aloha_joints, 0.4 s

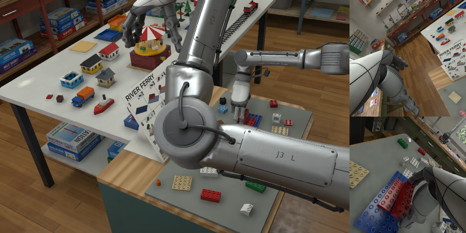R joints 31 53 -27 64 95 -85 -94, 584 -485 61, 1 -4 -100, -4 100 -4, 90, tips 10 -3 133, 26 103 135, 7 103 136, -11 47 60. L joints 88 25 -38 95 52 -116 67, 674 -5 599, 0 0 -100, -100 0 0, 104, tips 9 10 133, 25 -112 135, 6 -113 135, -11 -113 131. Torso joints 914. Base. Camera 293 661 957, 37 -71 -60, -90 -42 -6
[1.537, 0.434, -0.670, 1.664, 0.907, -2.022, 1.168, 1.00, 0.009, 0.010, 0.133, 0.025, -0.112, 0.135, 0.006, -0.113, 0.135, -0.011, -0.113, 0.131, 0.550, 0.918, -0.468, 1.113, 1.656, -1.476, -1.637, 0.87, 0.010, -0.003, 0.133, 0.026, 0.103, 0.135, 0.007, 0.103, 0.136, -0.011, 0.047, 0.060, 0.914, 0.000, 0.000, 0.000]

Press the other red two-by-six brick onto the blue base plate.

[1.536, 0.434, -0.671, 1.664, 0.906, -2.023, 1.169, 1.00, 0.009, 0.010, 0.133, 0.025, -0.112, 0.135, 0.006, -0.113, 0.135, -0.011, -0.113, 0.131, 0.554, 0.910, -0.466, 1.109, 1.657, -1.473, -1.636, 0.72, 0.010, 0.022, 0.134, 0.025, 0.090, 0.136, 0.007, 0.091, 0.135, -0.011, 0.046, 0.060, 0.914, 0.000, 0.000, 0.000]
